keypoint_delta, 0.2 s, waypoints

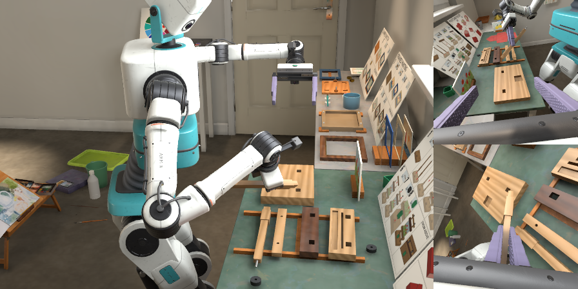R 120 675 1308, 8 74 67, 26 63 -73, 13. L 249 560 1717, -14 50 -85, -99 0 17, 128. Base. Camera 796, -2 38 92, 100 4 0

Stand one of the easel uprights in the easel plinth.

R509495509506506493493491511 L500500500 B500500500
